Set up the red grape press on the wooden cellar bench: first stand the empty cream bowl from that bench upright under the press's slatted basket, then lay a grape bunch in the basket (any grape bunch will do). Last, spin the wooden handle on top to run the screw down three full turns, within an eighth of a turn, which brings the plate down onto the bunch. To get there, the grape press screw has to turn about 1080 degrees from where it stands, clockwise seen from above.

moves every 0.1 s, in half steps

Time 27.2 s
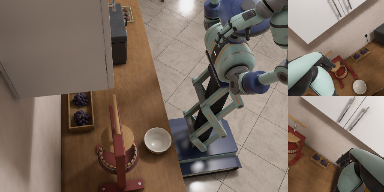C554 R559678515500600500401500483096t515488623i521606624m504606625r487607622e598691573 L588678445500600500599500517096t515512623i521394624m504394625r487393622e652700428

R504500500 L504500500
R504500500 Lt500501499i500498499
Lt500508497i500491496m500495498r500498499
Lt499515492i500485492m500486492r500491495
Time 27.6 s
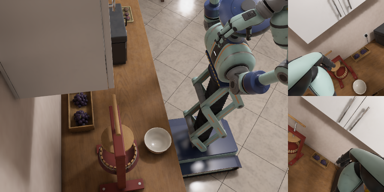C554 R559678515500600500401500483096t515488623i521606624m504606625r487607622e598691573 L588678445500600500599500517096t515517621i521391623m504391624r487392621e652700428

Lt501520487i500480486m500484489r500485490
Lt501516487i500482486m500486489r500483488
Lt499509491m500491492r500489492
Lt499505495i500495495m500492494r500492494
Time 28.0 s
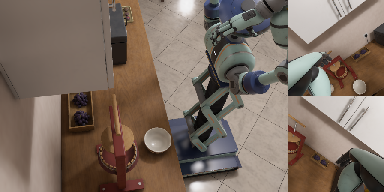C554 R559678515500600499401500483096t515488623i521606624m504606625r487607622e598691573 L588678445500600500599500517096t515536607i521371608m504373611r487374609e652700428

Lt500501498m500495496r500495495
Lt500499501i500502501m500499500r500499499
L502506499501502502500t500496505i500506505m500505505r500506505
L499518498t500492507i500509507m500509507r500510509
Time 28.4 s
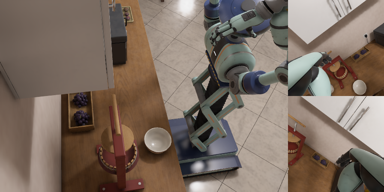C554 R559678515500600499401500483096t515488623i521606624m504606625r487607622e598691573 L588679445499600500599501516096t515533610i521375611m504373612r487374609e652701427

L495538491502506506500t500490507i500510508m500511508r500512509
L491558486502510510500t500489507i500511508m500511508r500512508
L489576483502512512500i500511507m500511507r500511507
L486590480505514513500t500495503i500511507m500511507r500511505
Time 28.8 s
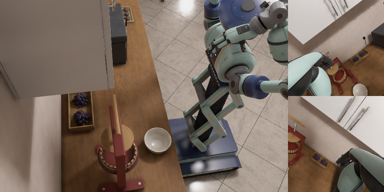C554 R559678515500600499401500483096t515488623i521606624m504606625r487607622e598691573 L585693442492600502599508509096t515521618i521388621m504388622r487389620e656709415

L483598479505516513500t500497502i500510505m500511504r500511503
L481600479505516513500t500495502i500511503m500511502r500511501
L482600481505516513500t500493504i500511502m500511501r500510500
L482600481503516514500t500492504i500509501m500510501r500510500
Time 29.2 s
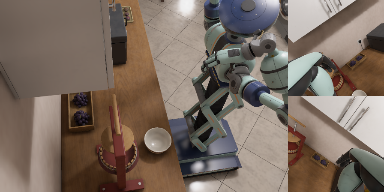C554 R559678515500600499401500483096t515488623i521606624m504606625r487607622e598691573 L579715437483598506598517498096t515515622i521403625m504402626r487404622e657729398

L484600480504516516500t500491503i500508500m500510500r500510500
L483598479504516516500t500489502i500509500m500510500r500510500
L483598479505516513500t500489501i500510500m500511500r500511500
L484598480505516513500t500490500i500510500m500511500r500511500
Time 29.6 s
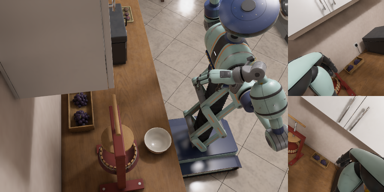C554 R559678514500600499401500483096t515488623i521606624m504606625r487607622e598691573 L575736432473596512595528488071t515501625i521415626m504416626r488418622e652755386

L482600481503516514500t500491500i500510500m500511500r500505500
L482600481503516514500t500491500i500504500m500505500r500505500e456644491
L484600480503516514500t500490500i500505500m500504500
L484600480503516514500t500491500i500504500
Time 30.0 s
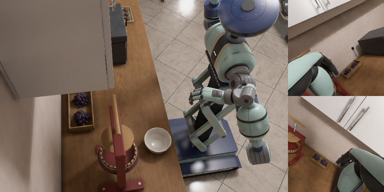C554 R559678515500600499401500483096t515488623i521606624m504606625r487607622e598690573 L570758428465592518590539478051t515489625i521423626m504424626r488424622e642789384

L484598480503516514500t500491500
L484598480502516512500t500496499i500504499m500502499
L484598480502516512500t501485497i500510498m500505498
L482598481503516514500t500498500i500499500m500499500
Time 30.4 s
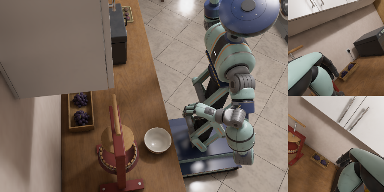C554 R559678515500600499401500483096t515488623i521606624m504606625r487607622e598690573 L565780423458588524582548469033t515477623i521431624m504428624r488424622e638820395

L482598481503516514500i500496501m500498501
L482598481503514514500
L483598479503514514500
L483600479503516514500
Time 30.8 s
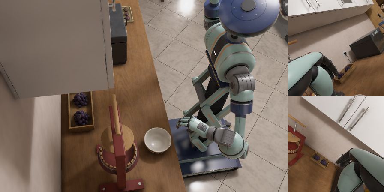C554 R559678515500600499401500483096t515488623i521606624m504606625r487607622e598690573 L560801419453582532573557462041t515481625i521425626m504425626r488424622e641840413

L481600479503516514500
L480600482503516514500
L483592483502514512500
L485580484502512512500e480520531
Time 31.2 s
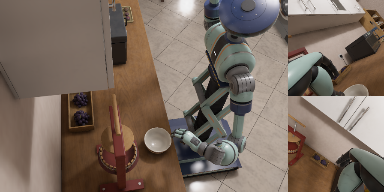C554 R559678515500600499401500483096t515488623i521606624m504606625r487607622e598690573 L556822415449577539563564456041t515481625i521425626m504425626r488424622e643849426

L491562486501510508500e476514520
L493542492500506506500e478506509
L499522496
L502506499
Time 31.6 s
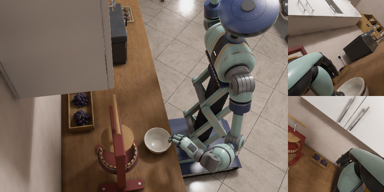C554 R559678515500600500401500483096t515488623i521606624m504606625r487607622e598690573 L554830413448574542558567454041t515481625i521425626m504425626r488424622e641852430

L502500499500500500500
hold
Lt500499500i500501500m500501500
R503500501 L503502501t500498500r500503500
L501508502t501492499i500505499m500502499
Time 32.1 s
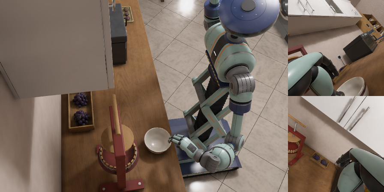C554 R559678515500600499401500483096t515488623i521606624m504606625r487607622e598690573 L554831413448574542558567454039t515480625i521426626m504426626r488425622e641852430

L496522501t500498500i500502500m500502500r500501500
L492534501t500495499i500503500m500502500r500502500
L488544502t500491498i500505499m500504499
L485548506t500501500i500501500m500501500
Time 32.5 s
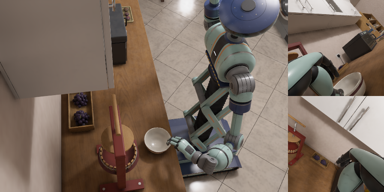C554 R559678515500600499401500483096t515488623i521606624m504606625r487607622e598690573 L552837414448574542558567454028t515473623i521431625m504429625r488428622e641853432

L485548510498502501500
L486544509i500497501
L489536511
L491530510i500501500
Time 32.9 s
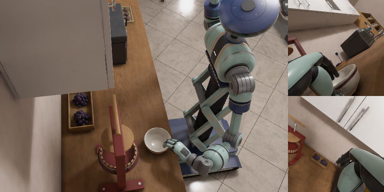C554 R559678515500600499401500483096t515488623i521606624m504606625r487607622e598690573 L548847415448574542557567453033t515477624i521429626m504429625r488429622e640854435

L495524508t500497500i500504500m500504500r500504500
L496516506t500495499i500504499m500501499
Lt501483496i500510498m500505499
Lt500499500i500501500m500502500
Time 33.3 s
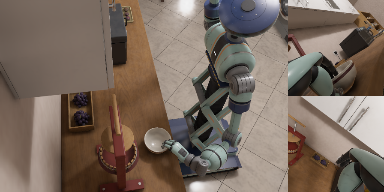C554 R559678515500600499401500483096t515488623i521606624m504606625r487607622e598690573 L547851417448574542558567453021t515470623i521435625m504432624r488432622e640855437

Lt500496499i500503499m500502500r500503500
L503500501t501489497i500508498m500505499r500506500
Lt500502502i500501501m500502501r500503500
Li500499502m500503501r500504500
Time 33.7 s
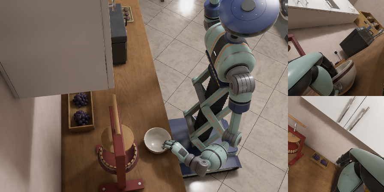C554 R559678515500600499401500483096t515488623i521606624m504606625r487607622e598690573 L547851417448575542558567453010t516463622i521441624m504436624r488437622e640855437

Lt499509503i500500502m500503501r500505500
Lt500505500i500504500m500505500r500505500
Li500506500m500505500r500505500
Li500506500m500505500r500500499
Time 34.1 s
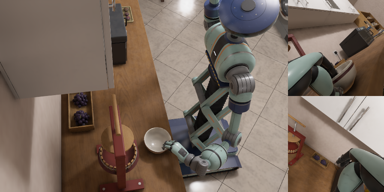C554 R559678515500600499401500483096t515488623i521606624m504606625r487607622e598690573 L547851417448574542558567453016t515472624i521442626m504441625r487441622e640855437

L504498499i500501500m500505500r500499499
Lm500506500
Lm500506500
Lt501488497i500510497m500502498r500501500
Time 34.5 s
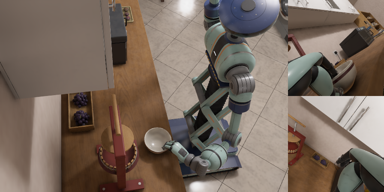C554 R559678515500600499401500483096t515488623i521606624m504606625r487607622e598690573 L547851417448575542558567453013t515473624i521442626m504448626r487440621e640855437

Lt502474491i499518493m500504496r500503499
Lt504464484i498524489m501507495r501505498
Lt504470486
Lt504470485i498520490m500506497r501505498
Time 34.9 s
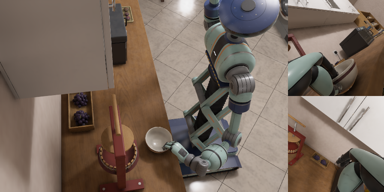C554 R559678515500600499401500483096t515488623i521606624m504606625r487607622e598690573 L547852416448575542558566453000t516464622i521449624m505451622r488441621e640855437

hold
hold
hold
hold
L504494500
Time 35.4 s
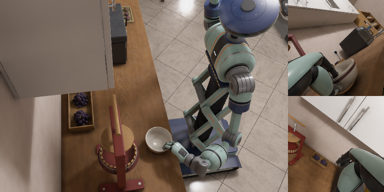C554 R559678515500600499401500483096t515488623i521606624m504606625r487607622e598690573 L547852416448575542558566453000t516463622i521449624m504452622r488441621e640855437

hold
hold
hold
L504490500
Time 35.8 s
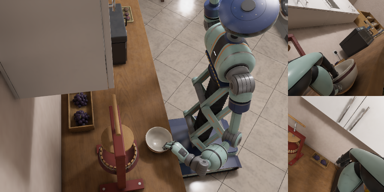C554 R559678515500600499401500483096t515488623i521606624m504606625r487607622e598690573 L547851416448575542558566453000t516463622i521449624m504452622r488441621e640855437

L504484500
L501476497501498502500
L497470493503496501500
L489470483503492501500
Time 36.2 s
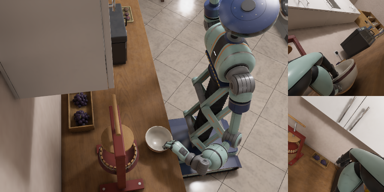C554 R559678515500600500401500483096t515488623i521606624m504606625r487607622e598690573 L547847416448575541559566454000t516463622i521449624m504452622r488441621e640854436

L479474474501488502500
L468482461501482504500
L461490453501478504500
L457496448501476502500
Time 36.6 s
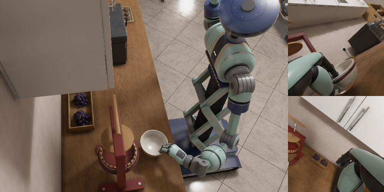C554 R559678515500600499401500483096t515488623i521606624m504606625r487607622e598690573 L540844407443574535563567462000t516463622i521449624m504452622r488441621e635853433

L457496448501476502500
L462496452501478502500e451492489
L468496461501482502500e454492492
L479496472501486502500e463492493
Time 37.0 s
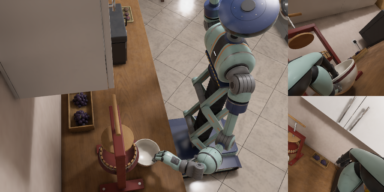C554 R559678515500600499401500483096t515488623i521606624m504606625r487607622e598691573 L530844397438574526568567472000t516463622i521449624m504452622r488442621e628852431

L487494482501490502500
hold
L501496497
hold
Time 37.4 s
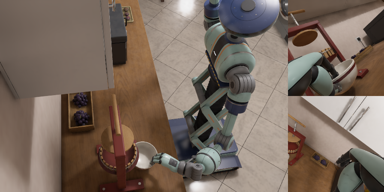C554 R559678515500600500401500483096t515488623i521606624m504606625r487607622e598690573 L528844394437574524570567475000t516463622i521449624m504452622r488442621e627852431

hold
L496498501
L487502499
L473506497
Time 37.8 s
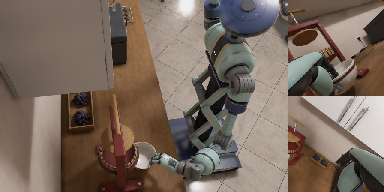C554 R559678515500600499401500483096t515488623i521606624m504606625r487607622e598690573 L527844394437574524569567475000t516463622i521449624m504452622r488442621e626851430

L462508495498500501500
L450510493
L445512491
L446512493
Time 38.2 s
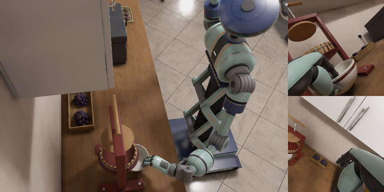C554 R559678515500600499401500483096t515488623i521606624m504606625r487607622e598690573 L516847392437574523570567475000t516463622i521449624m504452622r488442621e618849428

L450508493
L455504494499500503500
L459502494
L466504494
